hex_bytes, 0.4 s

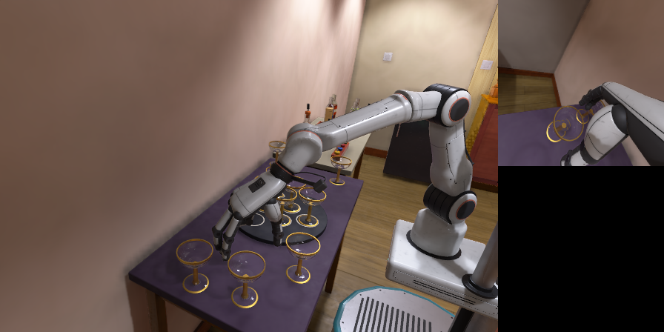R 32 510 623, 2 100 0, -94 2 -33, 124, tips 22 -6 177, 34 139 178, 9 139 178, -14 57 94, -30 55 84. Base. Camera 674, 2 42 91, 100 -5 0

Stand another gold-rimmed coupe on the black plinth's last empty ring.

86C88D84780380685C173800800800800800800800800800800800800800800800800800800
